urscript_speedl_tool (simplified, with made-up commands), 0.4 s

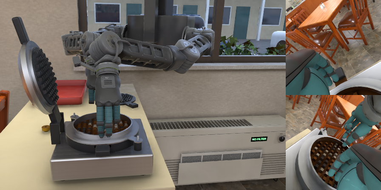R -128 285 775, 0 100 0, 19 0 -98, 31, tips 15 23 124, 24 70 125, 6 69 125, -10 40 66. L -95 280 610, 0 100 0, -20 0 98, 31, tips 15 -24 124, 23 -70 126, 6 -70 126, -10 -40 66. Base. Camera 1261, 1 29 96, 100 -2 0

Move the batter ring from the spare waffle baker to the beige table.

right: speedl(in_tool([0.001, 0.000, 0.026, -0.02, 0.02, 0.00]), a=5)
right: rq_move(212)
right: set_thumb([0.000, 0.009, 0.000])
right: set_index([0.000, -0.009, 0.000])
right: set_middle([-0.001, -0.012, 0.000])
right: set_ring([0.000, 0.000, 0.000])
left: speedl(in_tool([0.001, -0.002, 0.036, 0.00, 0.00, 0.00]), a=5)
left: rq_move(219)
left: set_thumb([0.000, -0.009, 0.000])
left: set_index([0.000, 0.014, 0.000])
left: set_middle([0.000, 0.014, 0.000])
left: set_ring([0.000, 0.000, 0.000])
set_base([0.000, 0.000, 0.000])
